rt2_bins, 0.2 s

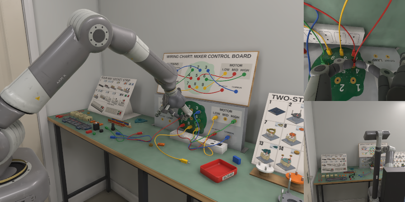R 814 -3 105, 52 12 -85, -17 98 4, 4, tips 0 -15 158, 30 125 156, 0 13 160, -30 127 155. Base. Camera 47 -651 416, 65 73 -22, 75 -66 -1

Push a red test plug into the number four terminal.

0 134 129 128 128 128 128 255 128 128 128 128 128 128 128 128 128 128 128 128 128 128 128
